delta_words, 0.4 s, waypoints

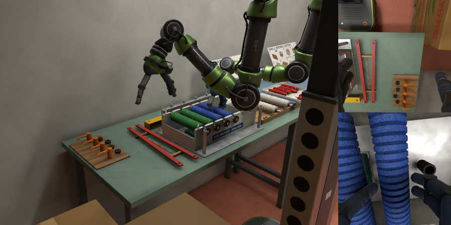R 247 615 1507, 0 100 0, 76 0 65, 52, tips 0 -35 146, 12 34 146, -12 34 146. L -49 376 1052, 0 100 0, -81 0 -59, 126, tips 0 75 145, 12 -74 147, -12 -74 147. Base. Camera 719, 0 39 92, 100 0 0

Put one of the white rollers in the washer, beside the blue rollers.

R right 23 up 38 away 18 open 1t500500500i500500500m500500500 L right 0 tipaway 0 B500500500
